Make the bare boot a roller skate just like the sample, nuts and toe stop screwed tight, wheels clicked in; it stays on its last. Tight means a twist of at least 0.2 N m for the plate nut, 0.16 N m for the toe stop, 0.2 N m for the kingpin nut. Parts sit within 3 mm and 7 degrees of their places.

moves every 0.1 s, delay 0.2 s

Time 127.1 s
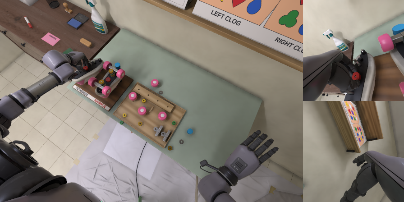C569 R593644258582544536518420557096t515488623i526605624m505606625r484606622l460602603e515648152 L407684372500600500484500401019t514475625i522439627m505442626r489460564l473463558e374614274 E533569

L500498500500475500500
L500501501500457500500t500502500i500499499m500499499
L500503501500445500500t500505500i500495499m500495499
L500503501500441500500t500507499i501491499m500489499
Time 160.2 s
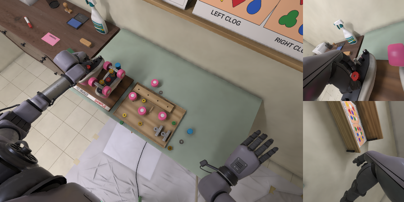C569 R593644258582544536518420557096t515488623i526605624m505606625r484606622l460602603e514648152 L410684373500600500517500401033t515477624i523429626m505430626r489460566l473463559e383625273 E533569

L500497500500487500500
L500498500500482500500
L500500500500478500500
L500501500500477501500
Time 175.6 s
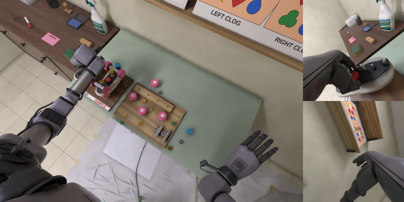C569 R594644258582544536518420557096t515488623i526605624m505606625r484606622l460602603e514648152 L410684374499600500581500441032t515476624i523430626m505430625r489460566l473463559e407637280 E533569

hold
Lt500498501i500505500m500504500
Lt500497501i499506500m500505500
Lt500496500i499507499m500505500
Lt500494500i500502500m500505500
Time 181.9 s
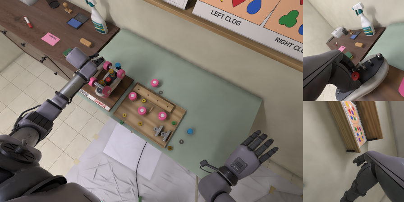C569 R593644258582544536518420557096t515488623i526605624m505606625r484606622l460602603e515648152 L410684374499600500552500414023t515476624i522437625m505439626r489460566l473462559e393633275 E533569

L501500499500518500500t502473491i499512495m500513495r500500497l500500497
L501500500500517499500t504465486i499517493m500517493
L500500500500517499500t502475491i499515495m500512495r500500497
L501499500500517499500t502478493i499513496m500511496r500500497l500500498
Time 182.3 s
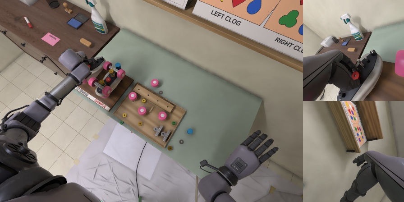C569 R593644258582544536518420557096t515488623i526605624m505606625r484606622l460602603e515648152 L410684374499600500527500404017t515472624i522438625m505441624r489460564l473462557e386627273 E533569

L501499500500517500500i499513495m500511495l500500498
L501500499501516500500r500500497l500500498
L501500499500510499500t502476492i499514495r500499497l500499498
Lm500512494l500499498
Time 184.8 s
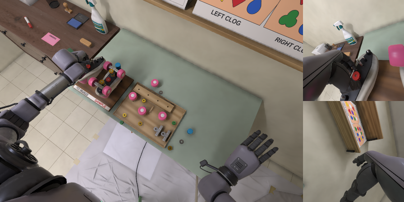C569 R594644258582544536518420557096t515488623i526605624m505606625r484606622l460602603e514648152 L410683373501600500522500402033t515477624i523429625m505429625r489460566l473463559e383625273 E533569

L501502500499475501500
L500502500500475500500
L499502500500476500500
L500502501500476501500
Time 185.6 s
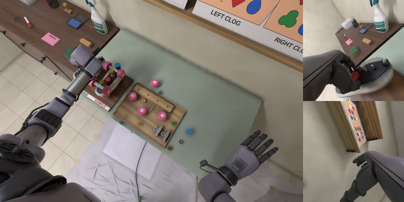C569 R594644259582544536518420557096t515488623i526605624m505606625r484606622l460602603e514648152 L410684374501600500577500437033t515477624i523429625m505429625r489460566l473463559e404637278 E533569

hold
L500500501t500498500i500503500m500502500
L499500501499501500500t500496500i500505500m500504500
L500500501500507500500m500504500
L500499501500514500500t500499500i500505500m500504500
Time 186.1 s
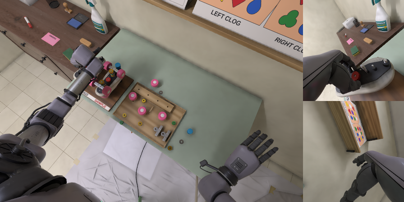C569 R594644258582544536518420557096t515488623i526605624m505606625r484606622l460602603e514648152 L410684374500600500577500437030t515476624i522431625m505430625r489460566l473463559e405637279 E533569

L500499500500517500500t500501500i500501500m500504500
L500500500500517500500i500499500m500504500
L500500500500518499500t500501500m500504500
L500500499500517499500m500504500
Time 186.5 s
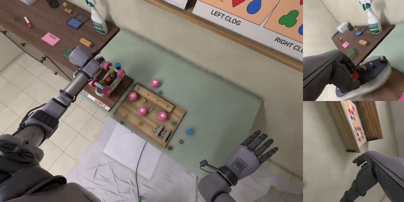C569 R594644258582544536518420557096t515488623i526605624m505606625r484606622l460602603e515648152 L410684374500600499563500422025t515475624i522435625m505436625r489460566l473463559e398635276 E533569

L500500499500517500500m500504500
L500500500500517500500t500496499i500502499m500501499
L501500500500518499500t501485496i499508498m500505497r500500498l500500499
L501500500501518499500t502474492i499514496m500510495r500500497l500500497
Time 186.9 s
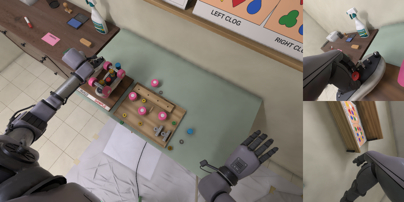C569 R594644258582544536518420557096t515488623i526605624m505606625r484606622l460602603e515648152 L410684374499600499540499409025t515476624i522433625m505439625r489460566l473463559e390630274 E533569

L502500500501517499500t503469489i499517495m500512494
L503499501500516499500t504469487i499515495m500512494r500500497
L502499501500512499500t504473490i499513496m500511495r500500497l500500498
L502499500500508499500t505470488i499515495m500513494l500500498
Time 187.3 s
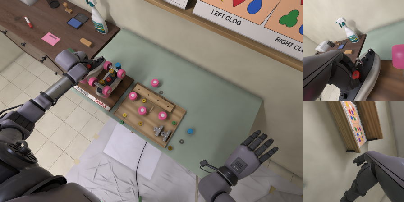C569 R593644258582544536518420557096t515488623i526605624m505606625r484606622l460602603e515648152 L409684374500600500515500401017t514470623i522436625m505442623r489460563l473462556e383625273 E533569

L503500500500507499500t505471488m500513493r500500497l500500498
L503500500500506499500m500514493l500499498
L503499500500505500500r500499497l500499498
L503499500500505500500
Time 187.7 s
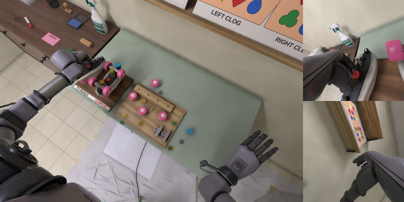C569 R593644258582544536518420557096t515488623i526605624m505606625r484606622l460602603e515648152 L409684374500600500502500400016t514470623i522436625m505441624r489460559l473462554e380622273 E533569

hold
L503500500500501499500t506471488r500499499l500499499
hold
hold
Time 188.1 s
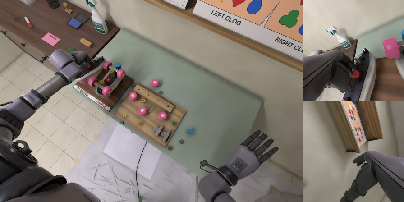C569 R593644258582544536518420557096t515488623i526605624m505606625r484606622l460602603e515648152 L409684374500600500496500400016t514469623i522436625m505441624r488459557l473462552e379621274 E533569

L501500500500500500500r500498499l500499499
hold
hold
hold
L501500500500500500500
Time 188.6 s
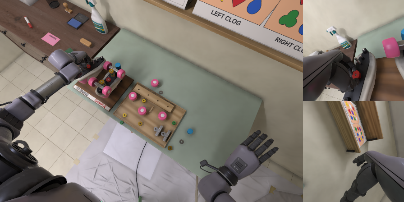C569 R593644258582544536518420557096t515488623i526605624m505606625r484606622l460602603e515648152 L409684374499600500495500400016t515470623i522436625m505442624r488457556l472460551e379621274 E533569

hold
hold
hold
L500500500500500500500
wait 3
L502499500499497499500t505476491i499512496m500511494
L503499501499495499500t502491498i500505499m500504498
Lt500501500i500499500m500499500
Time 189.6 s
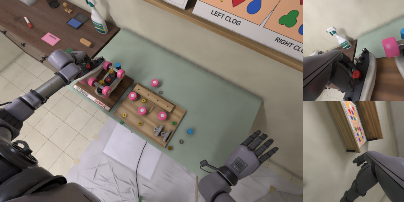C569 R593644258582544536518420557096t515488623i526605624m505606625r484606622l460602603e515648152 L409684374499600500496500400016t515470623i522436625m505442624r488457556l472460551e379621274 E533569

L503499500
Lt501500500i500499500m500499500
Lt501500500i500499500m500499500
Lt501502500i500497500m500498500
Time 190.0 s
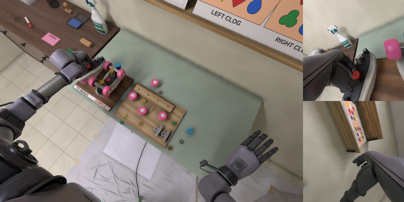C569 R593644258582544536518420557096t515488623i526605624m505606625r484606622l460602603e515648152 L409684374500600500500500400020t514472624i522434625m505440624r488457556l472460551e380622274 E533569

Lt500505500i501494500m500492500r500501502l500501502
Lt500505500i500496500m500490500r500502506l500502505
Lt500503500i500496500m500490500r500503506l501502506
Li500499500m500496501r500502507l500501505
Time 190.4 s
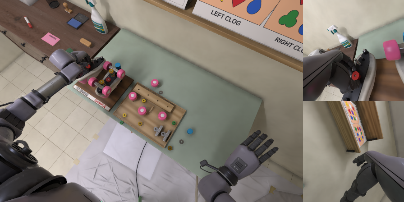C569 R594644258582544536518420557096t515488623i526605624m505606625r484606622l460602603e515648152 L410684374500600500500500400031t515476624i523429625m505433624r488458558l473461553e380622274 E533569

L500499499500499500500m500500501r500501505l500501504
L501498499500495500500i500501500
L501497500500490500500
L501498500500485500500r500500501
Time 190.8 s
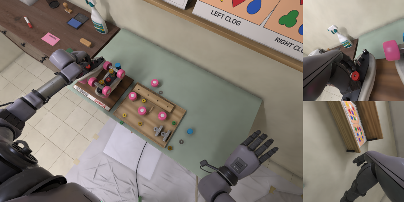C569 R593644258582544536518420557096t515488623i526605624m505606625r484606622l460602603e515648152 L410683373500600500503500400034t515477624i523428625m505429625r489460565l473463559e380622273 E533569

L500500500500480500500
L500501500500476500500
L500501501500476500500
L500502501500476501500
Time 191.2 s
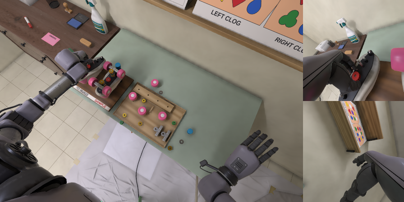C569 R594644258582544536518420557096t515488623i526605624m505606625r484606622l460602603e514648152 L410683373501600500532500405033t515477624i523429625m505430625r489460566l473463559e387628273 E533569

L500502500500475501500
L500502500500475501500
L500502500500476501500
L500502500499480500500
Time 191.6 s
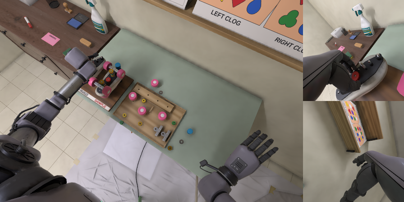C569 R594644258582544536518420557096t515488623i526605624m505606625r484606622l460602603e514648152 L410684374501600500564500423033t515477624i523429625m505430625r489460566l473463559e398635276 E533569

L500501500499489500500
hold
hold
hold
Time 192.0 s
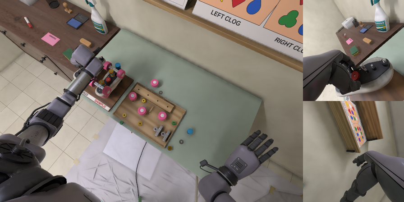C569 R593644258582544536518420557096t515488623i526605624m505606625r484606622l460602603e514648152 L410684374501600500577499436033t515477624i523429625m505430625r489460566l473463559e404637279 E533569

L499500501
hold
L499500501
hold
hold
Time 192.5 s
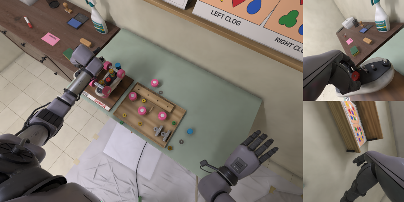C569 R593644258582544536518420557096t515488623i526605624m505606625r484606622l460602603e514648152 L410684374500600500577499436033t515477624i523429625m505430625r489460566l473463559e404637279 E533569

Li500501500m500502500
Lt500496500i500504500m500505500
hold
Li500504500m500505500
Lt500497500i500504500m500505500
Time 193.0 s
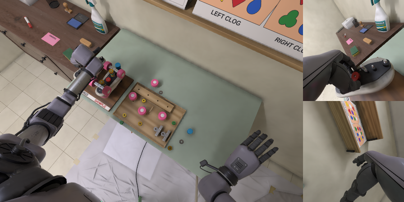C569 R594644258582544536518420557096t515488623i526605624m505606625r484606622l460602603e515648152 L410684374500600500577499436027t515475624i522432625m505434625r489460566l473463559e404637279 E533569

Lt500502500i500504500m500505500
Li500504500m500505500
Li500505500m500505500
L500500500500501500500m500500499
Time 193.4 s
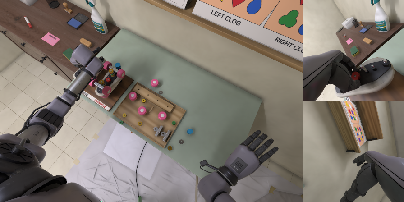C569 R593644258582544536518420557096t515488623i526605624m505606625r484606622l460602603e514648152 L410684374500600500577499436023t515476624i522437625m505439626r489460566l473463559e404637279 E533569

L500500500501507500500t500494499i500502499m500503498
L501501499501513501500t501483496i499507497m500508496r500500497l500499498
L501501499500516500500l500500497
L501500500500517500500t501482496i499510497m500509497r500500497
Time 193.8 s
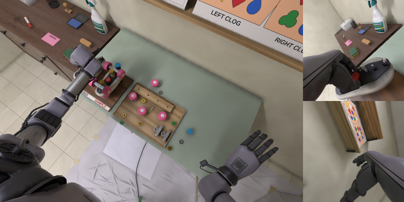C569 R593644258582544536518420557096t515488623i526605624m505606625r484606622l460602603e515648152 L409684374499600500570501429020t515474624i522438625m505441625r489460566l473463559e401636277 E533569

L501500500500518500500t502480494i499512496m500510496r500500497l500500498
L501500500500517500500t502478493i499512496m500511495l500500498
L501500500500517499500r500500497l500500498
L501500499500517499500r500500497l500500498
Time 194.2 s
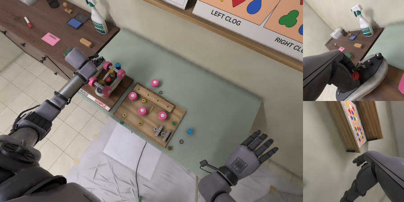C569 R593644258582544536518420557096t515488623i526605624m505606625r484606622l460602603e515648152 L410684374499600500549501413018t515472624i522438625m505441625r489460561l473462556e394633275 E533569

L501500499500517500500l500499498
L501500499500517500500t502476492i499515495m500513494r500499497l500499498
L500500499500517499500t503473490i499516494m500515493l500499498
L501500499500517499500t503470488i499518493m500516492
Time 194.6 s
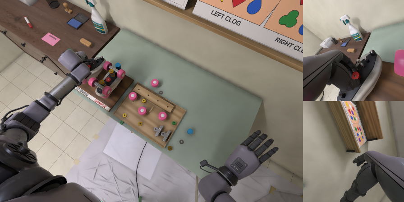C569 R593644258582544536518420557096t515488623i526605624m505606625r484606622l460602603e515648152 L410684374499600500524501403018t515472624i522438625m505441625r488459558l473462553e386628273 E533569

L501500499500517500500r500499499l500499499
L501500499500516500500m500516491
L500500499500510500500r500498499l500499499
hold
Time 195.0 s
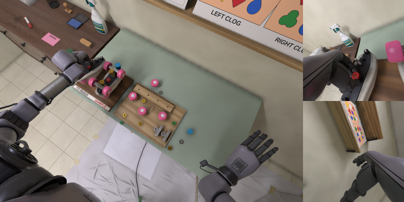C569 R594644259582544536518420557096t515488623i526605624m505606625r484606622l460602603e515648152 L410684374499600501499501400017t514472624i522438625m505441625r488458556l472461551e380622273 E533569

hold
hold
L500499499499498500500t502484495i499509497m500509496
L500499499499496500500t500499500i500501500m500501500
Lt500501500i500499500m500499500
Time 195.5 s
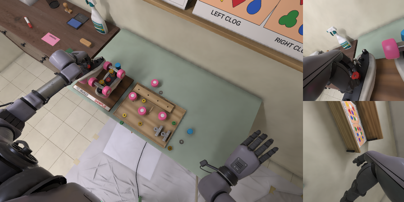C569 R594644258582544536518420557096t515488623i526605624m505606625r484606622l460602603e515648152 L410684374499600501497501400017t514472624i522438625m505441625r488457556l472460551e380622273 E533569

hold
Lt500500499i500499499m500500499
L500500500t500501500i500499500m500500499
Lt500505500i500495500m500496500l500500501
Lt501506500i501494500m500490499r500502504l500501504
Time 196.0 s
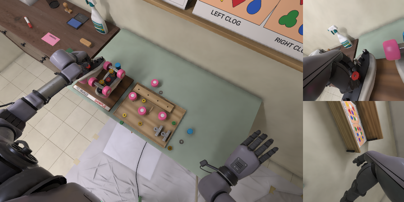C569 R593644258582544536518420557096t515488623i526605624m505606625r484606622l460602603e514648152 L410684374499600500500500400022t514474623i522435625m505438625r488457556l472460551e380622273 E533569

Lt501504501m500490500r500503506
Lt501500500m500495500r500502507l500501505
Lt500498501i500497501r500501506l500501504
Lt500498500i500499500l500501504
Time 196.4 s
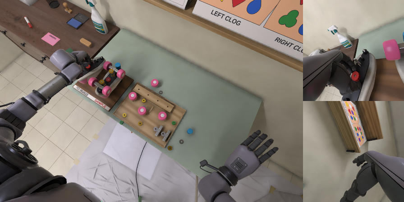C569 R594644258582544536518420557096t515488623i526605624m505606625r484606622l460602603e514648152 L410684374499600500500500400035t515479624i523430625m505429625r489459561l473461555e380622273 E533569

Lr500500503
hold
Lr500500501l500500501
hold
L501499500500499499500
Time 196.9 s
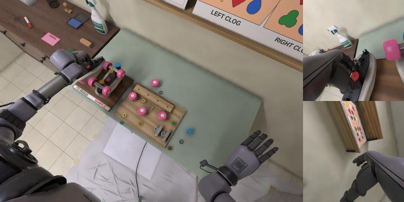C569 R593644258582544536518420557096t515488623i526605624m505606625r484606622l460602603e514648152 L410684374499600500500500400033t515477624i523429625m505429625r489460566l473462559e380622273 E533569

L501498499500498499500
L500498499500495500500
L499498500500489500500
L500498500500483499500
L501499500500479500500
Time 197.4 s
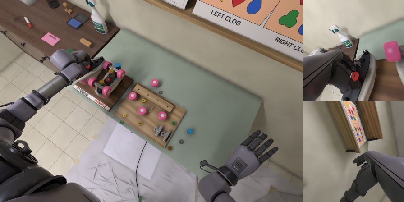C569 R593644258582544536518420557096t515488623i526605624m505606625r484606622l460602603e514648152 L410683374500600500506500400033t515477624i523429625m505429625r489460566l473462560e381623273 E533569

L500501500500477500500
L500502501500476500500
L500502501499475501500
L501502500499476501500
